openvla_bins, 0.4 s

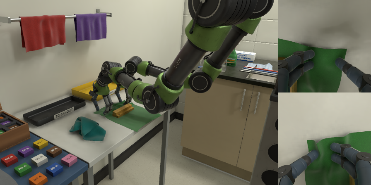R -88 49 1312, -2 93 37, 80 24 -56, 23, tips 0 -20 145, 12 19 147, -12 19 147. L -189 87 1191, -2 93 37, -83 -22 50, 39, tips 0 29 145, 12 -27 146, -12 -27 146. Base. Camera 549, 2 -93 -37

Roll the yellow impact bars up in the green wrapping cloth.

128 128 128 128 128 128 46 128 128 128 128 128 128 128 128 128 128 129 128 128 128 128 93 128 130 128 128 126 128 128 126 128 128 128 128
